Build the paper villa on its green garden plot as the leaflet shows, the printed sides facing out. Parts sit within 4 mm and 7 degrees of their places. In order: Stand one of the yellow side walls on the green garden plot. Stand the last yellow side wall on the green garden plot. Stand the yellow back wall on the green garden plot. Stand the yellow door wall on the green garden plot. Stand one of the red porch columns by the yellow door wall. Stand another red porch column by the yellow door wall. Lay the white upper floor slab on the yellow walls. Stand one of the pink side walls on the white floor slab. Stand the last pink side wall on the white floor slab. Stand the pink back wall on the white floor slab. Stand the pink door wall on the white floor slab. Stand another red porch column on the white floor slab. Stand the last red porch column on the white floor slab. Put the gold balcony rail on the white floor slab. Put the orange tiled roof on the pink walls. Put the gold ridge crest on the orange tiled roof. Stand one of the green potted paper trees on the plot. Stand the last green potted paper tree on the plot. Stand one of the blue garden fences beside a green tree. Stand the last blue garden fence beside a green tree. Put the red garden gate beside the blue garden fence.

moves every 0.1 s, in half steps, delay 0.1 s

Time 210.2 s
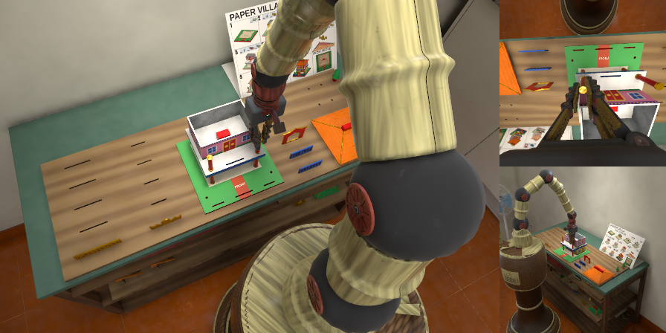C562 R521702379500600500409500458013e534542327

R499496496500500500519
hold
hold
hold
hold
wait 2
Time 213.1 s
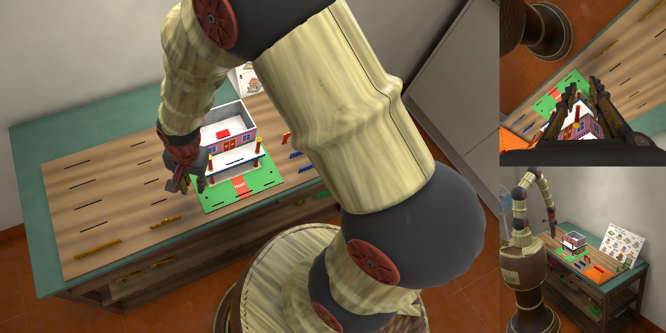C562 R475703340501600500403501525027e510539309

R412524449499542502500
R412524449499542502500
R412522449499542502500
R414524448499542502500
R414524448499542502500
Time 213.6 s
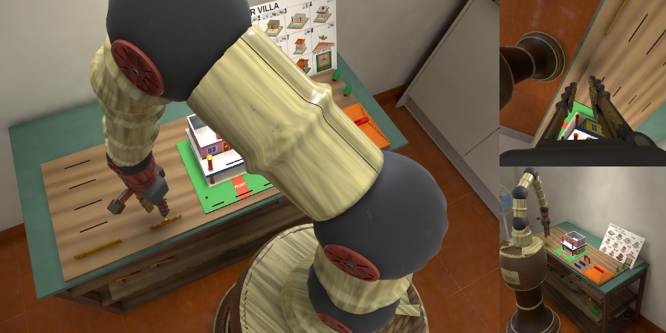C562 R455709329501600500417501555027e494545304

R414524450499542502500
R413522451501542502500
R408524448501540504500
R404526445499538504500
R408532448499532502500
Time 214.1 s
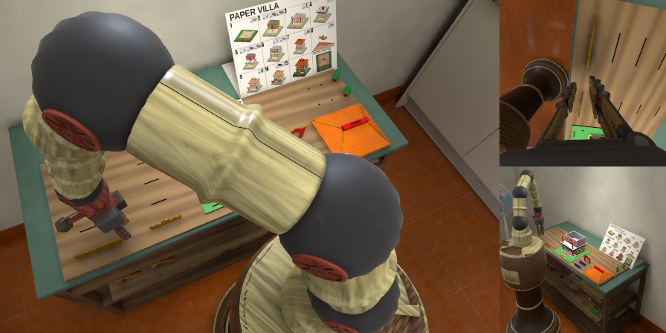C562 R430716314501600501444500583027e479554297

R410538456499524502500
R426546474499514502500
R447552491499508502500
R471552502
R489546505
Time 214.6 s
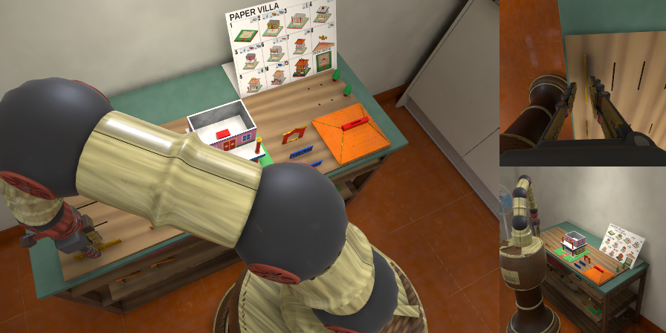C562 R412728307501600500458501591027e465567292

R501536504
R504526501
R502514501
hold
hold
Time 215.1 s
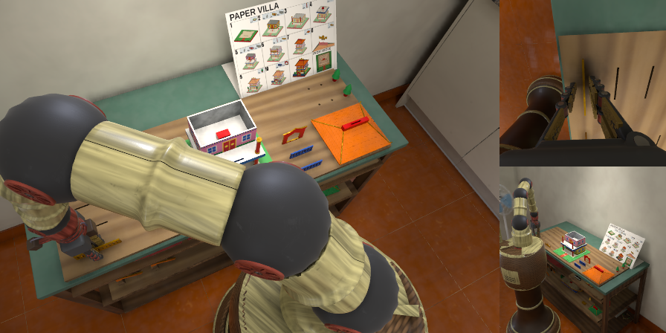C562 R411736307501600500458500591027e461575293

hold
hold
R502496499
R502496501
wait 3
R505498503500500500473
R507498504
R507498504
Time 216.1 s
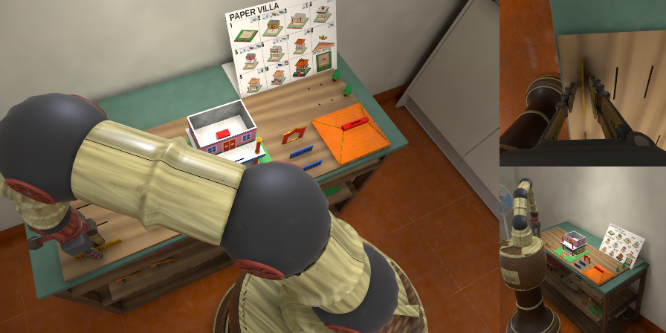C562 R411736308500600500458500591027e461575294

hold
hold
hold
hold
hold
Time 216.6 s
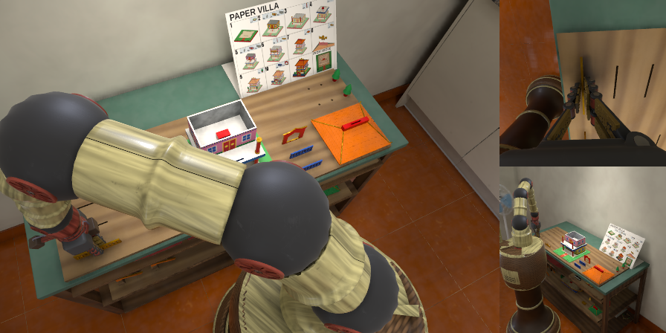C562 R412736308500600500458500591004e462575294

hold
R502486501
R504472501
R509454503
R522444510
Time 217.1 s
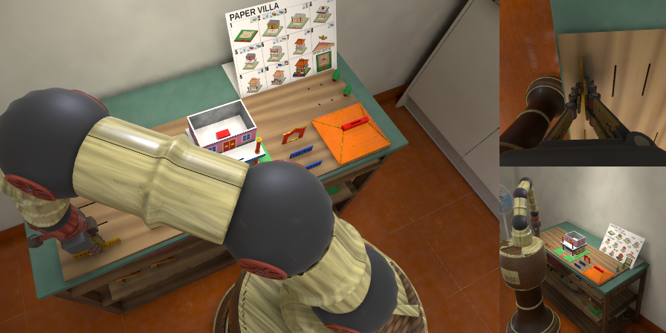C562 R412734308500600500458500591003e462573294

R547442524
R572446539e554458520
R592456550e560462526
R601464554
R603468553
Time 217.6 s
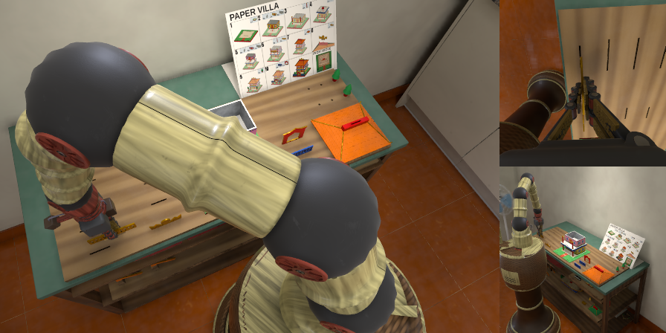C562 R424722315499600500458500591003e475561297

R601472554
R602474555
R604472555
R606472554
R606472554
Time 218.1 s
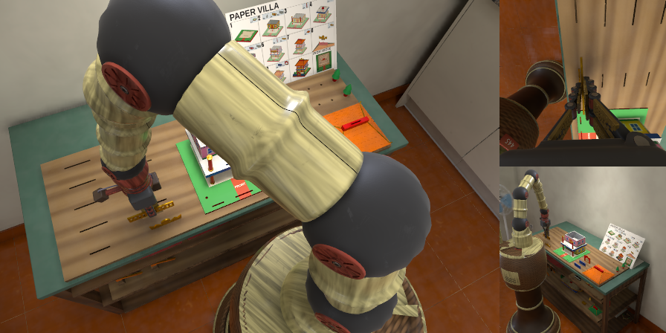C562 R449715329499600499458501591003e490551305

R604472555
R602472555
R602472557
R604472557
R606472556
